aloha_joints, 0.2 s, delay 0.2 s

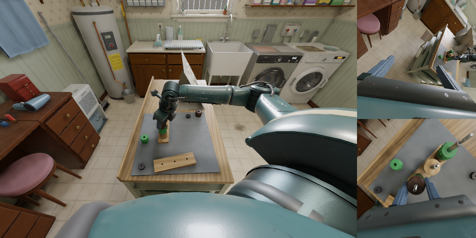R joints 65 50 -74 104 -114 74 26, 503 -206 124, 27 13 -95, 44 -90 0, 42. L joints -15 55 58 123 -83 93 9, 355 413 347, 65 -41 -64, -23 -91 35, 110. Torso joints 481. Base. Head -32 44. Camera 99 -44 573, 61 -38 -70, -54 -84 0
[-0.254, 0.964, 1.017, 2.153, -1.451, 1.616, 0.159, 1.00, 1.129, 0.880, -1.297, 1.812, -1.991, 1.290, 0.455, 0.38, 0.481, 0.000, 0.000, 0.000, -0.566, 0.771]

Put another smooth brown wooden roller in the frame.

[-0.253, 0.965, 1.017, 2.152, -1.450, 1.616, 0.160, 1.00, 1.149, 0.883, -1.330, 1.808, -1.984, 1.270, 0.461, 0.52, 0.480, 0.000, 0.000, 0.000, -0.565, 0.771]
